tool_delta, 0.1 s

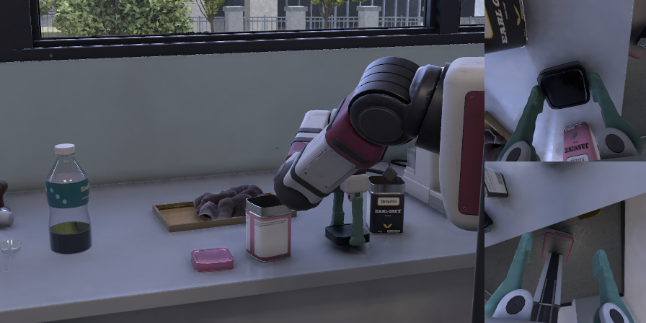R 516 328 1426, 0 100 0, 96 0 -29, 100. L 204 510 1450, 1 100 1, 31 0 -95, 77. Camera 1392, 0 25 97, 100 1 0

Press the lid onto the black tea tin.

R500500500 L503498467501503486483
